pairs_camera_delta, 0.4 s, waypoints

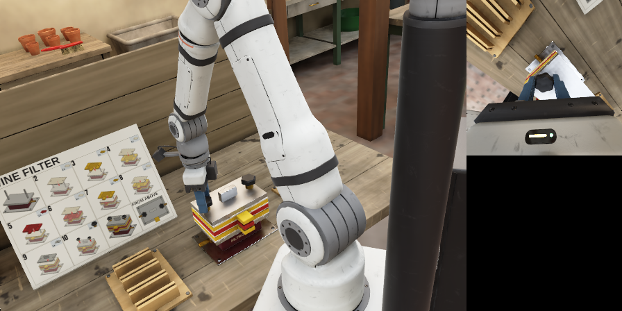R -72 118 1035, 13 85 52, 8 -53 84, 37. Base. Camera 771, -14 -85 -52

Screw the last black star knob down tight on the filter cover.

position x=+2 y=+0 z=+0 rotation rx=+6.9 ry=+43.9 rz=+26.1 grip=-9 | base forward=+0 left=+0 turn_left=+0.0
